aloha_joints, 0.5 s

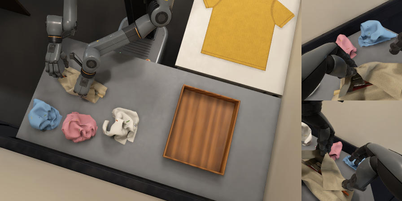R joints -10 14 -19 97 -4 -17 29, 559 -185 105, 45 24 -86, 89 1 46, 57, tips 17 10 123, 27 84 124, 6 84 124, -16 84 121. L joints 34 8 -57 63 0 -45 76, 621 -73 81, 5 -26 -96, -100 -1 -5, 0, tips 16 -40 125, 24 -54 126, 6 -52 127, -13 -47 121. Torso joints 820. Base. Camera 783 347 1165, -19 -6 -98, -30 95 0
[0.601, 0.135, -1.001, 1.096, 0.007, -0.789, 1.331, 0.00, 0.016, -0.040, 0.125, 0.024, -0.054, 0.126, 0.006, -0.052, 0.127, -0.013, -0.047, 0.121, -0.182, 0.247, -0.330, 1.686, -0.066, -0.299, 0.498, 0.60, 0.017, 0.010, 0.123, 0.027, 0.084, 0.124, 0.006, 0.084, 0.124, -0.016, 0.084, 0.121, 0.820, 0.000, 0.000, 0.000]

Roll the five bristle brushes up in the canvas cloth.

[0.658, 0.072, -1.002, 0.879, -0.120, -0.638, 1.413, 0.00, 0.019, -0.061, 0.117, 0.023, -0.042, 0.121, 0.006, -0.043, 0.122, -0.013, -0.048, 0.121, -0.182, 0.247, -0.330, 1.686, -0.065, -0.299, 0.498, 0.60, 0.017, 0.010, 0.123, 0.027, 0.084, 0.124, 0.006, 0.084, 0.124, -0.016, 0.084, 0.121, 0.820, 0.000, 0.000, 0.000]
